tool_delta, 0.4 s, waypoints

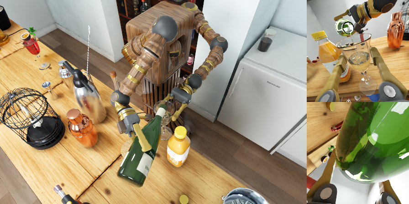R -57 603 267, 41 22 -89, 27 -96 -11, 90. L 30 672 472, -63 3 -77, -78 0 63, 65. Camera 1828, -3 79 62, 100 4 0

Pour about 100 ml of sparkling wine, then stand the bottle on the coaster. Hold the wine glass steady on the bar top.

R502493500503502505469 L500500499500500500499
